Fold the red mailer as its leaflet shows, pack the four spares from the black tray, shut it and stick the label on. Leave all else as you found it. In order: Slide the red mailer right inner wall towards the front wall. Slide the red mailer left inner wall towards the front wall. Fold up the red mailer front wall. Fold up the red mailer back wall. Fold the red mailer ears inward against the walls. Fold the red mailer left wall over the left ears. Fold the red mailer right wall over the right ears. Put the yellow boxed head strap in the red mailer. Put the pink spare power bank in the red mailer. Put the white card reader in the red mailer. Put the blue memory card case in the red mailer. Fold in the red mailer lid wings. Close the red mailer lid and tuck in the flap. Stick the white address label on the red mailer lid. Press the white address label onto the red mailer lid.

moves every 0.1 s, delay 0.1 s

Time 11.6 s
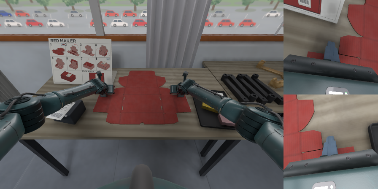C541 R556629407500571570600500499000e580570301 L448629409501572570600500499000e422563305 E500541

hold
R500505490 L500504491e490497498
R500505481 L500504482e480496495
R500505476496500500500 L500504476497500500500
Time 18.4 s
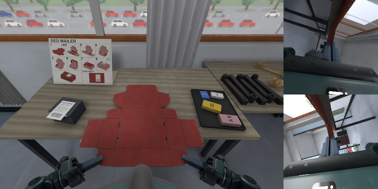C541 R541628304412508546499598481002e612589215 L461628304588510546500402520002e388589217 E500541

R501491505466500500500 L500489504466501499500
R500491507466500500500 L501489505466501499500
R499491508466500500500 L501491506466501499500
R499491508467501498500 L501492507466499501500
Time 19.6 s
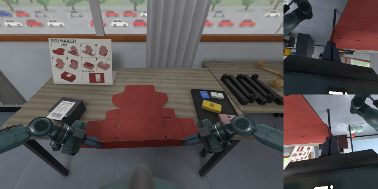C541 R542621314425566498500497400003e626567256 L460620314575566498500503600003e374566258 E500541

R497503510468498489500 L503504510467502511500
R496504509468497490500 L503505509467503510500
R496506508468496491500 L504505509467504509500
R496507507468496494500 L505506508467504505500
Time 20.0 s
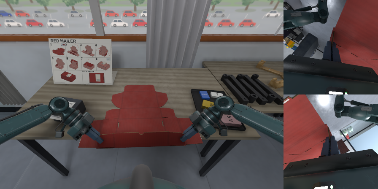C541 R543622318433568469500458409003e618571269 L459622318566568469500542591002e382570270 E500541

R496507507469498497500 L505506507468503502500
R495505504479499499500 L506504504478502500500
R495501501493499499500 L506501500492502500500
R496497496513499499500 L506498494512502500500
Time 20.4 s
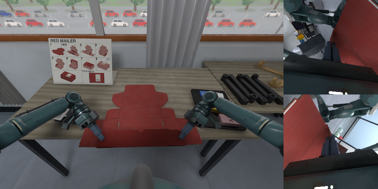C541 R543624321436554445499429430002e604575283 L459624321564555446499571571002e396575284 E500541

R496495492530499500500 L506495490529502500500
R496494488538499500500 L506494487537502500500e462483465
R497494487540499500500 L505495486538501500500
R497496487540499499500 L505497486539501500500
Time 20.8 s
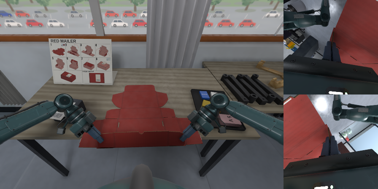C541 R543622317437572472499463407002e615572273 L459622318563573472499537593002e385570275 E500541

R497498487540499499500 L504499486539501500500
R498500487540499499500 L504501486539501500500
R498501488539497499500 L504502488537503501500
R496498497526483495500 L505499494524511502500
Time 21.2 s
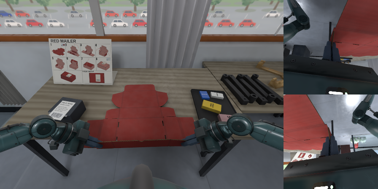C541 R543622312437576515499519402002e628564254 L459622313562576516499480598002e373562257 E500541

R493495509511466488500e488510528 L505498502509519505500
R490493518503457484500e475518551 L506497509501523507500
R487494517501455484500e467517559 L508496509499524508500
R483495513501455484500 L509496508499524508500
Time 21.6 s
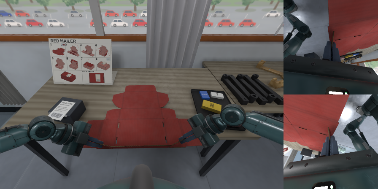C541 R541620316445584497548529417002e625565260 L460621314560579512526467591002e372561256 E500541

R481495512501456484500 L509497508499524507500
R479496509501456485500e452498556 L509497508499524507500
R478498507501456485500e449491551 L510497508499524507500
R478499504501456485500e448488544 L511498507499523508500
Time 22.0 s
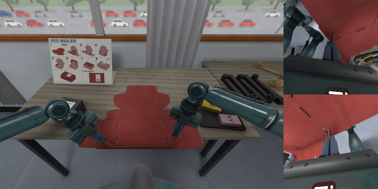C541 R534618321483593469596509473002e601566291 L462619318549587490562473573002e381566272 E500541

R478500501501456485500 L511498507499523508500
R478501497501456486500e450484530 L511498506499523507500
R479502494501456486500e450472528 L511498505499523508500
R481503492501456486500e449461525 L511498504499523508500
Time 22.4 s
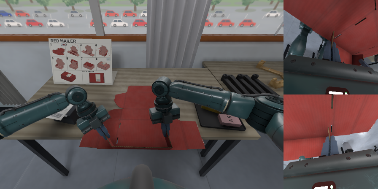C541 R527618321520593469595489529002e585561302 L465618320535591478583481552002e389567281 E500541

R484503491501459487500e452464518 L511499503499523508500e527492529
R495501498501487496500e483475507 L511499503499524508500e528490528
R507498506501519508500e521490498 L511499503500525509500e531492526
R515497510501537515500e546500491 L512499501499526510500
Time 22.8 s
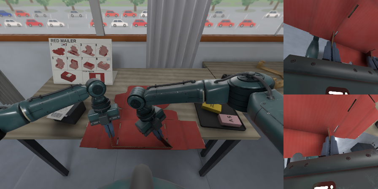C541 R524618319537590478582480554002e571547310 L471618322511594469599494516002e403564296 E500541

R516497508501540516500 L512500500499527510500
R516498505500539515500 L515501497499534512500e541488524
R517499504501539515500e554512474 L519502495500542515500e553471530
R517500501501540516500e554512468 L520503492500547517500e559460529
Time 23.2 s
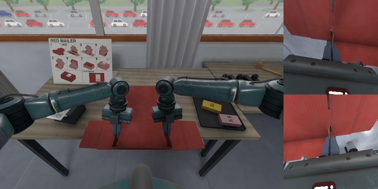C541 R530618321505594467600497507002e587549304 L476618321483594470596509474002e415561303 E500541

R516501499500538515500 L517503491500543516500e556461520
R510500498500525510500 L504501497500511504500e519475508
R502499499500510505500 L491498506500471490500e469491495
R497499500 L480498509500450481500
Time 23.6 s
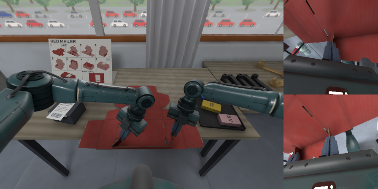C541 R535618321476593473592513463002e607553292 L478618320467591476585518451002e428547310 E500541

L479499506500446480500
R498500500500499501500 L480500501500446481500
L480501498500448481500
L487501498500465487500
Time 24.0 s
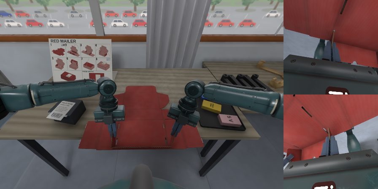C541 R535618321476593472592513463003e607553291 L470618321511594468599494516002e406550302 E500541

L496501499500486495500
hold
hold
R498499500500500501520
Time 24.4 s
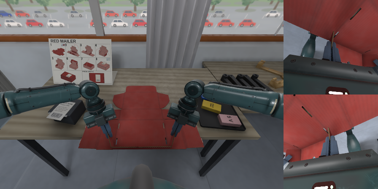C541 R535618321476593472592512463002e607553292 L467618321524593472593487535002e394552294 E500541

hold
R499500500
hold
R501498501500499501526
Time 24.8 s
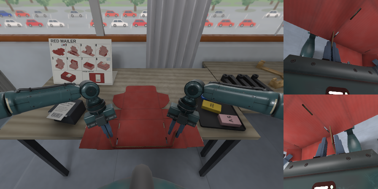C541 R535618321475593472592513463022e607553292 L468618321524593472592487536002e395552294 E500541

R509480508503498504500
R519461516506497508500
R528461521513494516500
R534474522520491525500 L501501500501500500500
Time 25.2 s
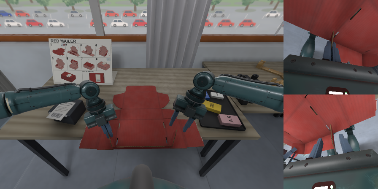C541 R541606326465591480591528469049e614549286 L468618321524593472592487536002e395552294 E500541

R535485524523488529500 L501502497506500500500
R533490527523485529500 L500504495512499500500
R523500533521477523500 L499505494515500500500
R513511538520471516500 L499506494515500500500
